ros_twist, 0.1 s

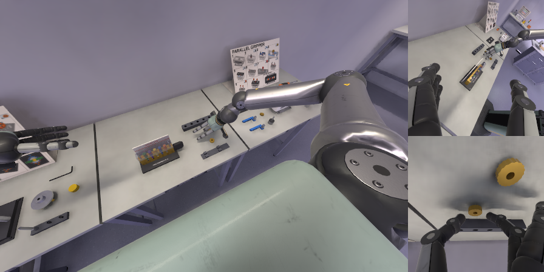R 559 -284 29, 50 9 -86, -20 98 -1, 39, tips 0 -29 145, 23 103 129, 0 27 146, -23 101 131. L 510 247 308, 25 -81 -52, -78 -49 39, 126, tips 0 76 145, 23 -74 147, 0 -74 147, -23 -74 147. Base. Camera 119 -31 653, 52 -25 -82, -43 -90 0

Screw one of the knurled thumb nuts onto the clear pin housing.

right_twist: {linear: {x: -0.002, y: 0.002, z: -0.035}, angular: {x: 0.00, y: 0.00, z: 0.00}}
right_gripper: {position: 0.039}
right_thumb: {thumb_x: 0.000, thumb_y: 0.000, thumb_z: 0.000}
right_index: {index_x: 0.000, index_y: 0.000, index_z: 0.000}
right_middle: {middle_x: 0.000, middle_y: 0.000, middle_z: 0.000}
right_ring: {ring_x: 0.000, ring_y: 0.000, ring_z: 0.000}
left_twist: {linear: {x: 0.000, y: 0.000, z: 0.000}, angular: {x: 0.00, y: 0.00, z: 0.00}}
left_gripper: {position: 0.126}
left_thumb: {thumb_x: 0.000, thumb_y: 0.000, thumb_z: 0.000}
left_index: {index_x: 0.000, index_y: 0.000, index_z: 0.000}
left_middle: {middle_x: 0.000, middle_y: 0.000, middle_z: 0.000}
left_ring: {ring_x: 0.000, ring_y: 0.000, ring_z: 0.000}
cmd_vel: {linear: {x: 0.000, y: 0.000}, angular: {z: 0.00}}
